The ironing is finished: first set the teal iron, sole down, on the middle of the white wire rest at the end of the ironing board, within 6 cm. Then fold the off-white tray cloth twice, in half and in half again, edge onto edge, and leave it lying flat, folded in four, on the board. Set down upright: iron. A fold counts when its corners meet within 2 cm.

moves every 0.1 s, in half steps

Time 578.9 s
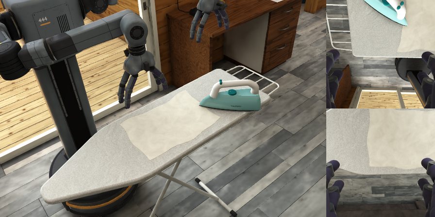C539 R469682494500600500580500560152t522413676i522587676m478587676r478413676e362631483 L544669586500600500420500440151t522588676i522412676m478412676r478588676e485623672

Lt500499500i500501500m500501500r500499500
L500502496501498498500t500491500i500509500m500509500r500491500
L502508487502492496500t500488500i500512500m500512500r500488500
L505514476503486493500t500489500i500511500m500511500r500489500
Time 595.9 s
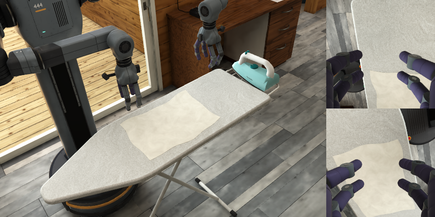C539 R452703513499600503463497593070t522456676i522544676m478544676r478456676e350633478 L541707587499600504554504416069t522544676i522456676m478456676r478544676e485584655

R485532517500464500500e496506498 L435524482498482504500
R485534517500466500500 L426538478499490502500
R483536516502468501500 L418550476
R474556525503480499500 L418558476e509496471
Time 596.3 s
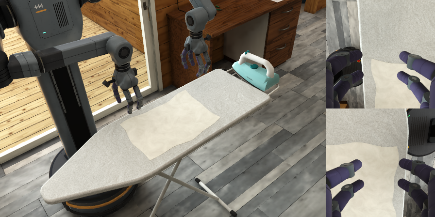C539 R449712517498600503441496581070t522456676i522544676m478544676r478456676e349635477 L524717582498600503560504420069t522544676i522456676m478456676r478544676e485583652

R465578536 L425564477
R462586542 L433564478
R466580539 L442562483
R473562529 L457546488
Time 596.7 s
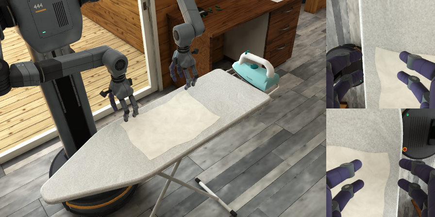C539 R441730525498600503440496580070t522456676i522544676m478544676r478456676e346643478 L510731578498600504559504420069t522544676i522456676m478456676r478544676e488585643

R481540520 L472528493
R491518509 L486512497
R496506503
R500500500
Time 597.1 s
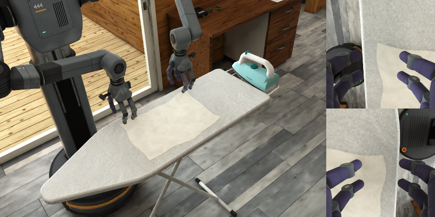C539 R439733527498600503441496580070t522456676i522544676m478544676r478456676e345646478 L507733577498600503559504420069t522544676i522456676m478456676r478544676e489586641

L500500500
R502502501 L498502499
R506514512 L491516500
R511528523 L485532499
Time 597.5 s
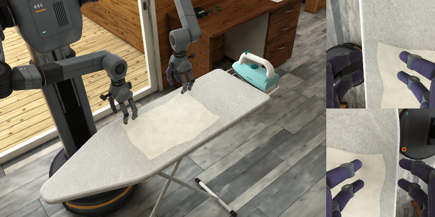C539 R440736529498600503441496580070t522456676i522544676m478544676r478456676e346646479 L506736577498600503559504420069t522544676i522456676m478456676r478544676e490586640

R512534526 L485538499
R510534520 L489534499
R505532509 L493530501
R500528504 L497526501
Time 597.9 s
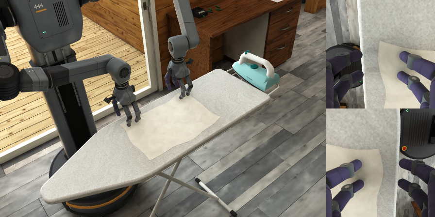C539 R442743532498600503441496580070t522456676i522544676m478544676r478456676e349650482 L504743577497600503559504420069t522544676i522456676m478456676r478544676e492590635

R497518501 L499514502
R496508503t500499500 L496506503
R489506513 L489506513t500501500r500501501
R482506524e498500499 L481506526
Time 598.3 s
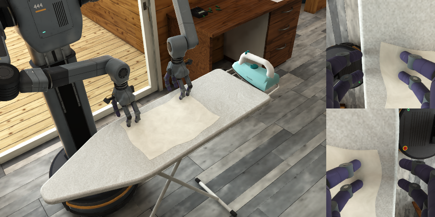C539 R441744534499600502441498580072t522453676i522544676m478544676r478453676e349651482 L503744578498600501560502420070t522545676i522456676m478456676r478548676e492590635

R474506534t500501499e498500499 L473506538
R470506539i500498500m500498500r500502500 L470506543i500501500m500501500r500498500
R470506539t500506499i500492499m500492499r500508499 L469506545t500496500i500507500m500507500r500491500
R472506535t500510499i500486498m500486498r500516498 L471506542t500491499i500512498m500512498r500485499
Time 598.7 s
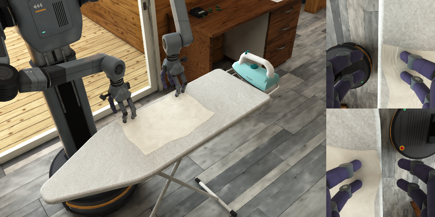C539 R435744541500600502441498580065t522456675i522540675m478540675r478454675e348651482 L497744586499600501560501420065t522544676i522459676m478459676r478549676e490588639

R475506533t500511499i500485497m500485497r500518498 L475506537t500489498i500515497m500515497r500481498
R478504527i500491499m500491499r500512499 L478506532t500491499i500509499m500509499r500486499
R484504519t500506500i500497500m500497500r500505500 L485504522
Rt500497501i500512502m500512502r500492502 Lt500497501r500495501
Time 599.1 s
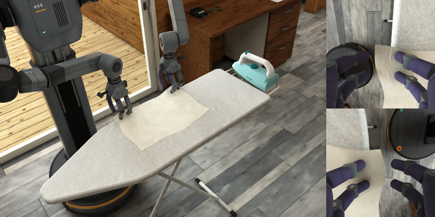C539 R432744545499600502441498580047t522463675i522529674m478529674r478468674e348652482 L494744591498600501560502420045t522534675i522470674m478470674r478538675e489585641

Rt500491501i500516502m500516502r500487502 Li500500501m500500501r500497501
Rt500490501r500488501 Li500499501m500499501
Rt500491501r500488501
Rr500489501
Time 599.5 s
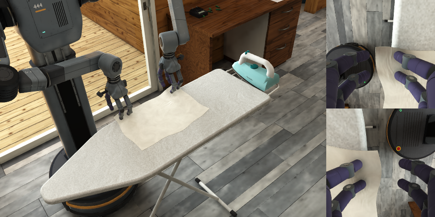C539 R431744546499600502440497580069t522456675i522544676m478544676r478459675e348652482 L494744591498600501559502420044t522533675i522470675m478470675r478538675e489585641

Rt500493501r500490501 Lr500497500
Rr500491501 Li500499500m500499500
Rr500491501 Lr500498500
hold
R502506496498500499500r500493501 L497506505501500498500t500500501
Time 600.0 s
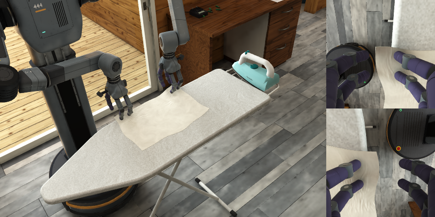C539 R432744546499600502441498580072t522454676i522544676m478544676r478454675e348652482 L494744591499600501560502420045t522533675i522469675m478469675r478538675e489585641

R499508497488500492500t500496501 L497508507491500491500t500504501i500495501m500495501r500501501
R497508501480500486500 L495508511483500485500t500510500i500488501m500488501r500505501
R496506503482500487500t500498501r500497501 L496506509483500485500t500513500i500485501m500485501r500508501
R498502504486500491500t500501500r500503500 L495504506486500491500t500511500i500489500m500489500r500508500e494484471
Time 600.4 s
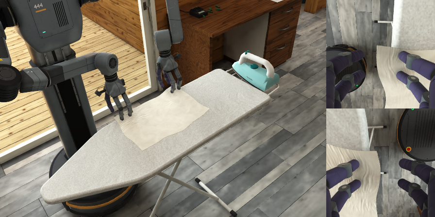C539 R431745546507599491441512580075t522451677i522544676m478544676r478449676e349653482 L493745592508599490559488420064t522542676i522459676m478459676r478543676e487580634

R497502501488500492500t500504499r500506500 L492502507489500495500t500505500e501512547
R498502504488500492500t500504499 L497502505490500493500r500502500e503530590
R499500506494500495500 L502502501494500495500
L502500501
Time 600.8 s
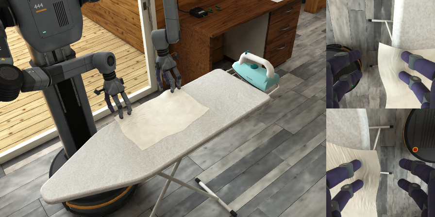C539 R431745547512598483442521579071t522455676i522544676m478544676r478454676e350653483 L493746593512598483558479421075t522547676i522453676m478453676r478547676e487583645

R500500496 L499498497501500498500
hold
hold
R500504500492500494500 L503506504492500494500e501524545
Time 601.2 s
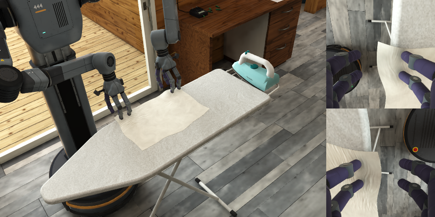C539 R432745546513598483442522579071t522455676i522544676m478544676r478454676e350653483 L493745592513598483558478421075t522547676i522453676m478453676r478547676e487583646

R503508499484500488500 L506510501484500488500
R504510497480500486500 L506512496478500485500
R504510495478500485500 L505512494477500482500
R504512491477500482500 L503512488477500482500
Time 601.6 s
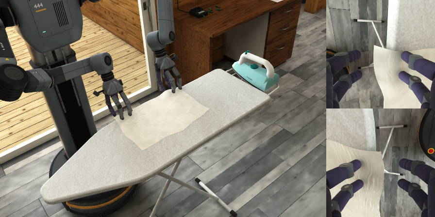C539 R433747545524592468445540574071t522455676i522544676m478544676r478454676e352654485 L494748591524591467554459427075t522547676i522453676m478453676r478547676e485595665

R505512489477500482500 L505512485479498483500
R508510488480500486500 L509510482483498485500
R512508484486500491500 L513506477489500490500
R515506478492500494500 L518504477494500495500
